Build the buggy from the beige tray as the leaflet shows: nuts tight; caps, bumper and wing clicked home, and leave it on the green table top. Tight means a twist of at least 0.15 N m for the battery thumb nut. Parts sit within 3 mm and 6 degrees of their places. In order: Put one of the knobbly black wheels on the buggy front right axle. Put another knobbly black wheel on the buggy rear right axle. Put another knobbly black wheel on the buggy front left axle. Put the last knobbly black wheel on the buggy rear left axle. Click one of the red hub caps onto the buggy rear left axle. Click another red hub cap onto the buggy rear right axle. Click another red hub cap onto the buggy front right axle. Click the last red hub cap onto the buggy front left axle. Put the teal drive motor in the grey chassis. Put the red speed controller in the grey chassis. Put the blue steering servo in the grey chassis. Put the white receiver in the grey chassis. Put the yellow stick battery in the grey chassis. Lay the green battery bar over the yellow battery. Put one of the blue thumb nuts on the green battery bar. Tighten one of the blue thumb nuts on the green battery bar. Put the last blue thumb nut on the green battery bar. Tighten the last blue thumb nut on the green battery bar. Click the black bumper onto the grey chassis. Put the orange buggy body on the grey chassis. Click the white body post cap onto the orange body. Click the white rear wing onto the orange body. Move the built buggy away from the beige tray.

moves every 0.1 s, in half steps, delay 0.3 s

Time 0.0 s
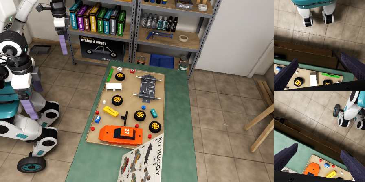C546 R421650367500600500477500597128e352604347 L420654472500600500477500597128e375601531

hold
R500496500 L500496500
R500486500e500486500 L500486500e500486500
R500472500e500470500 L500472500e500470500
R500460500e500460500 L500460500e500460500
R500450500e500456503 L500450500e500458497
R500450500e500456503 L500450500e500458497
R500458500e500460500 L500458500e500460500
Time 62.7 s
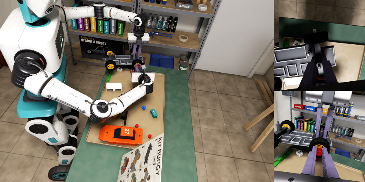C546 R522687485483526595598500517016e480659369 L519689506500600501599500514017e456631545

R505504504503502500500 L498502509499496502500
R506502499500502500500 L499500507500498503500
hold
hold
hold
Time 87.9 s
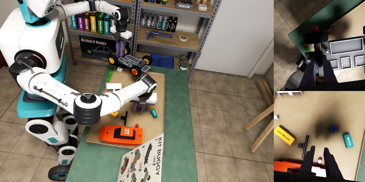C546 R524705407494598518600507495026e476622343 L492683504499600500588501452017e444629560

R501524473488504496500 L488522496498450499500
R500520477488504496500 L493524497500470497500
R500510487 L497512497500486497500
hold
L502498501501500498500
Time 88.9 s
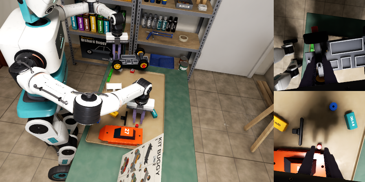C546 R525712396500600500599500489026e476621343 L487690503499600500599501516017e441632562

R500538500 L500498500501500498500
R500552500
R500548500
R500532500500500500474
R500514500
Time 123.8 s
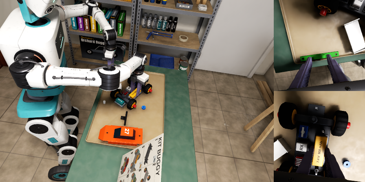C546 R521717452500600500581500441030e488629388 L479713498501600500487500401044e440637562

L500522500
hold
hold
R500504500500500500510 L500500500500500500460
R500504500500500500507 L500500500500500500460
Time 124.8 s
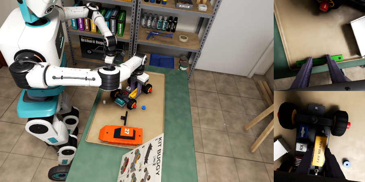C546 R521717452500600500581500441038e488629388 L479723498500600500486500401039e440641562

R501466496500498500500 L506462492500504500500
R503440490500494500500 L513426484500508500500
R512440463500486500500 L527404470502514501500
R521454432500480500497 L541400456502518501500e548450459
R531470407500478500500 L553414440500520500500
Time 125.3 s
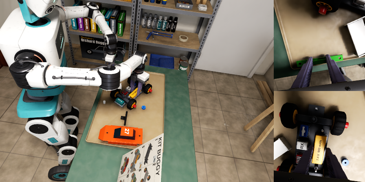C546 R521712452500600500582500442037e488627387 L480717497500600500484500401039e440640561

R533480395500478500500 L562436429500522500500
R534484391499476502500 L574466418500522500500
R534484391499476502500 L584488408498522499500
R535484392500476500500 L586502405500522497500
R535484392500476500500e480488445 L586508405500522497500
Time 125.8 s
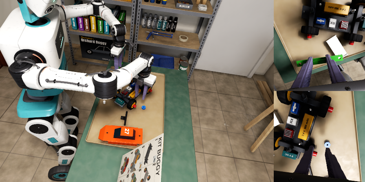C546 R528702430500600500591500459034e487621370 L493695482500600500466500406039e453629549

R534484391497476500500e479490452 L583520410500522497500
R531488397498478499500 L574534421500522497500
R524504419500482500500 L553552447500516497500
R517516447499488502500 L530562473500510497500
R509512476497494500500 L513544493498506496500
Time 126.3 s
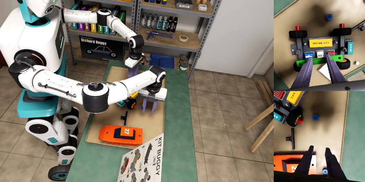C546 R538698400500600500598500481034e482619353 L516697457499600500447499415039e467629517

R503504493 L504516501500502497500
hold
hold
L500508500498500499500
L500516497497500497500
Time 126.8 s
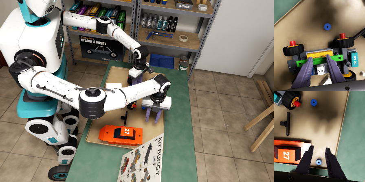C546 R541700390500600500599500489034e480621349 L522706451500600500441500419039e468634504

L498520499
L500520500
L502514501
hold
L500500500
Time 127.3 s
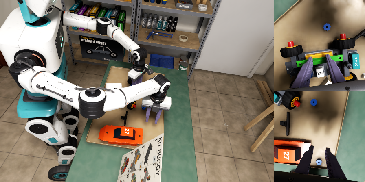C546 R541700390500600500599500489034e480621349 L522709451501600499441500419039e468635505

hold
L500500500
L500506500
L500512500500500500510
L500510500500500500508
hold
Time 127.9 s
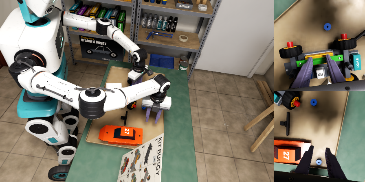C546 R541700390500600500599500489034e480621349 L522711451501600499441500419039e468636505

hold
hold
hold
R499500504 L500494500
R497504523 L500464503
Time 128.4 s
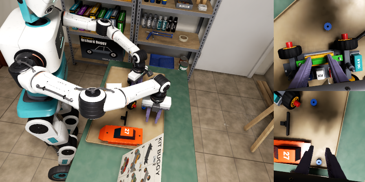C546 R541700390500600500599500489034e480621349 L522712451501600499441500419047e468637504

R493510543 L501428508
R490512554 L498404519
R491512557 L494394526
R488518575 L492400542
R486522597 L491420557
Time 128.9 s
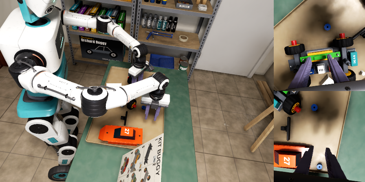C546 R540701396500600500599500488034e481621351 L522702452502600499441500419047e468633506

R484524606 L490472564
R484526600 L490526561
R488532575e513510557 L494560546
R493534551 L496570527
R496522525 L498546512
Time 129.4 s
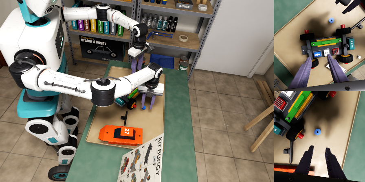C546 R536707423500600499599500489034e487625368 L519685468502600499441500419047e466624522

hold
hold
R501500498
R501504498
R501524498
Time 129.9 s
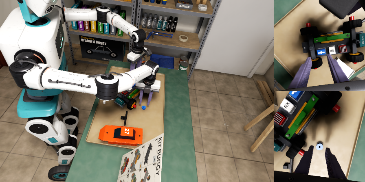C546 R534712429500600499599500489034e488627374 L519695471501600499441500419047e465628526

R501544498
R500548500
R502540501501498498465
R500522500
hold
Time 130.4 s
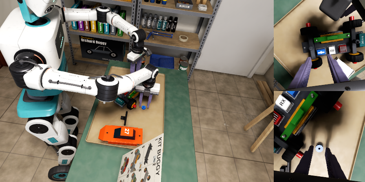C546 R535719429500600499599500488034e488629374 L519695471501600499441500419047e465628526

R499500502
hold
hold
R500496500500498500500 L499502504500492500476
R497472500500486500500 L499502527495460503500
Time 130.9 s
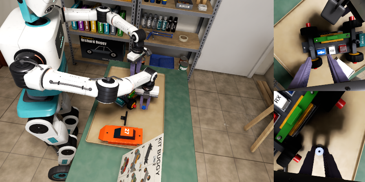C546 R535723429501600500599499489023e488632375 L519695471501600499441500419047e465628526

R496448502500468500500 L499502553491426505500
R491438505499442502500 L500502564488410508500
R486442504499422502500 L502504561488408511500
R488446506500412500500 L512506546490408512500
R487446507500408500500 L523506526492408514500
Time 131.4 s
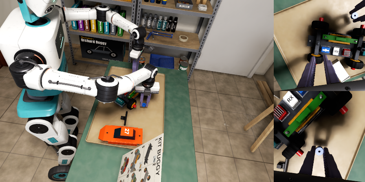C546 R534713430501600500599499515023e488628373 L518695481499600493485493401023e462630534

R481452508499408502500 L526506493493410518500
R477458510499408502500 L527506460492410519500
R467474515499408502500 L525504443494410521500
R458488520500408500500 L520506439497416520500
R453498524500408500500e498492496 L514516450496434517500
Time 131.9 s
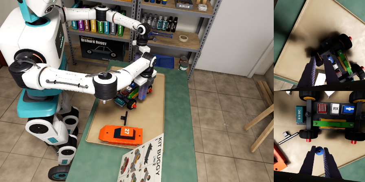C546 R529700432501600500560500580023e487622370 L523697485495598483560489421023e461632536

R451504522499408502500 L510524465497454513500
R453512524499410502500 L505516484499476504500
R458522520502416501500 L503506497500492500500
R470536515502436501500
R484542507500458500500 L500500500
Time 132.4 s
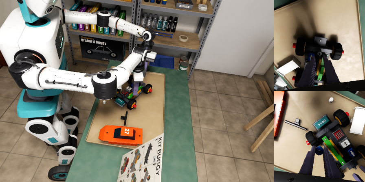C546 R517698437500600500476500597023e487620369 L528701472492597475596500471023e466635523

R492528504500478500500
hold
hold
R501500498
hold
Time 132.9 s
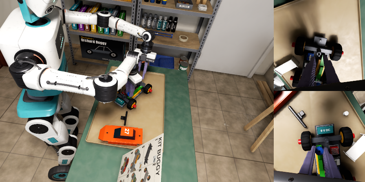C546 R512706440500600500437500577023e487625370 L528701472493597475596500473023e465635523

hold
R502508501 L500526500
R502514501 L502550501
R502520501 L502552501
R500520500 L501540498
R500512500 L498524499
L500508500
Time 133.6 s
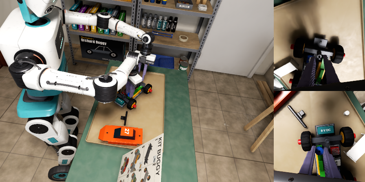C546 R512708440500600500437500578023e487626370 L528708472493597475596500473023e465639522

R500502500
L502500501500500500477
hold
hold
hold
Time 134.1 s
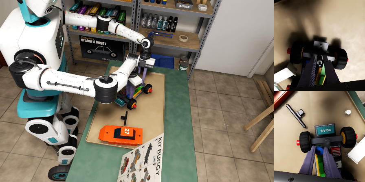C546 R512710440500600500437500578023e487627371 L528712472493597475596500473023e465640522

hold
hold
R500502500500550500500
R500502500500598500500
R500502500500616500500e500494503 Le499500502
R500502500500618500500
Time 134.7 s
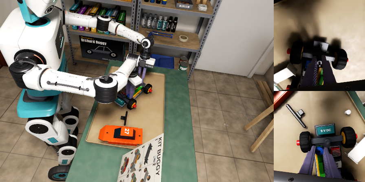C546 R512710440500600500449500586023e487627371 L528712472493597475596500472014e465640522

R500502500500620500500
R500502500500620500500
R500502500500618500500
R500502500500618500500e500496503
R500502500500620500500
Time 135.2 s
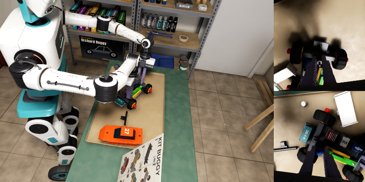C546 R512710440500600500545500589023e487626371 L528712472493597475596500472014e465640522

R500502500500620500500
R500502500500618500500
R500502500500618500500e500494503
R500502500500618500500
R500502500500618500500
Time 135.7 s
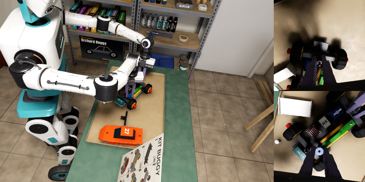C546 R512710440500600500600500498023e487626371 L528712472493597475596500472014e465640522

R500502500500618500500
R500502500500618500500
R500502500500618500500
R500502500500618500500e500492503
R500502500500618500500
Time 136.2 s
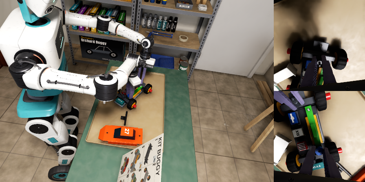C546 R512710440500600500542500409023e487625371 L528712472493597475596500472014e465640522

R500502500500618500500
R500502500500618500500
R500502500500618500500
R500502500500618500500
R500502500500610500510e500494503
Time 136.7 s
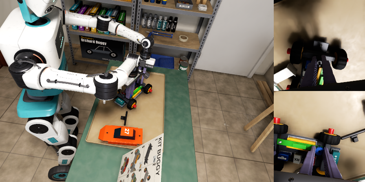C546 R512710440500600500436500423023e487624372 L528712472493597475596500472014e465640522

R500502500500568500504
R500502500500524500500
hold
hold
hold
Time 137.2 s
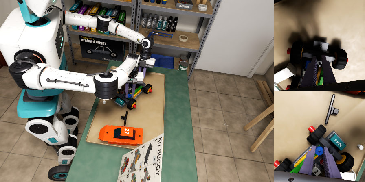C546 R512710440500600500400500499026e487623372 L528712472493597475596500472014e465640522

hold
hold
R500500500500450500500
R500498500500400500500
R500498500500384500500
R500500500500382500500
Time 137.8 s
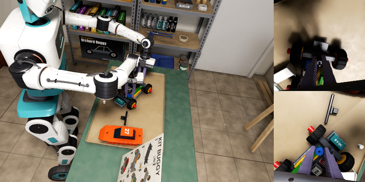C546 R512711440500600500401500484027e487623372 L528712472493597475596500472014e465640522

R501502498500382500500
R501500498501382498500e500496500
R500498500501382498500
R500498500500382500500
R500502500500382500500
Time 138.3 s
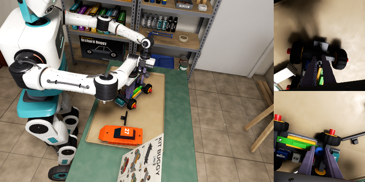C546 R512711440500600500461500408027e487625372 L528712472493597475596500472014e465640522

R500502500500384500500
R502500501500384500500
R500500500500382500500
R500500500500382500500
R500500500500382500500e500498500
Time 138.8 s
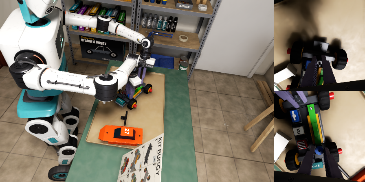C546 R512710440500600500565500424027e487625371 L528712473493597475596500473014e465640522

R500500500500382500500
R500500500500382500500
R500500500500382500500
R500500500500382500500
R500500500500382500500
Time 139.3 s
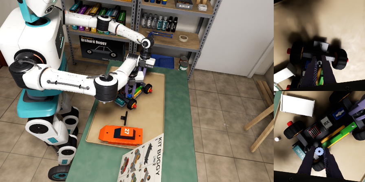C546 R512710440500600500596500527027e487626371 L528712472493597475596500473014e465640522

R500500500500382500500e500498500
R500500500500384500500
R500500500500384500500
R500500500500382500500
R500500500500390500493
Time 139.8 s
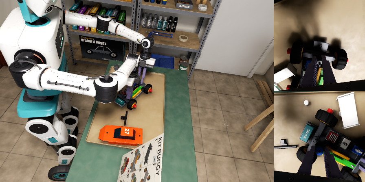C546 R512710440500600500518500598027e487626371 L528712472493597475596500473014e465640522

R500500500498432499500
R500500500498476499500
hold
hold
R500500500500502500496
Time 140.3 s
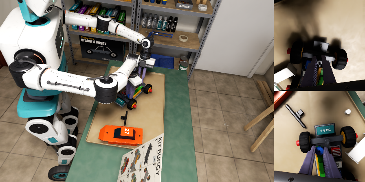C546 R512710440500600500437500578023e487627371 L528712472493597475596500473014e465640521

hold
hold
R500500500500550500500
R500500500500600500500e502494501
R500500500500616500500
R500500500500616500500
